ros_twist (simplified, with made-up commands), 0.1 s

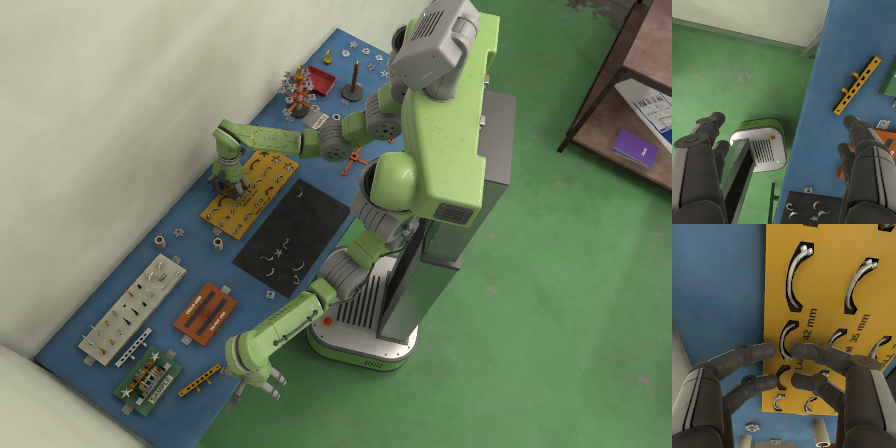R 550 -33 11, 4 19 -98, -98 20 0, 13, tips 18 -15 131, 18 15 130, -18 15 131, -18 -15 131. L 297 532 129, 0 0 -100, 98 -18 0, 126, tips 18 74 147, 18 -74 147, -18 -74 147, -18 74 147. Base. Camera 150 791 1505, 2 -47 -88, -97 -21 9

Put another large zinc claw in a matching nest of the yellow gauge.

right_twist: {linear: {x: -0.003, y: 0.001, z: 0.023}, angular: {x: 0.00, y: 0.00, z: 0.00}}
right_gripper: {position: 0.013}
right_thumb: {thumb_x: 0.000, thumb_y: 0.000, thumb_z: 0.000}
right_index: {index_x: 0.000, index_y: 0.000, index_z: 0.000}
right_middle: {middle_x: 0.000, middle_y: 0.000, middle_z: 0.000}
right_ring: {ring_x: 0.000, ring_y: 0.000, ring_z: 0.000}
left_twist: {linear: {x: 0.000, y: 0.000, z: 0.000}, angular: {x: 0.00, y: 0.00, z: 0.00}}
left_gripper: {position: 0.126}
left_thumb: {thumb_x: 0.000, thumb_y: 0.000, thumb_z: 0.000}
left_index: {index_x: 0.000, index_y: 0.000, index_z: 0.000}
left_middle: {middle_x: 0.000, middle_y: 0.000, middle_z: 0.000}
left_ring: {ring_x: 0.000, ring_y: 0.000, ring_z: 0.000}
cmd_vel: {linear: {x: 0.000, y: 0.000}, angular: {z: 0.00}}
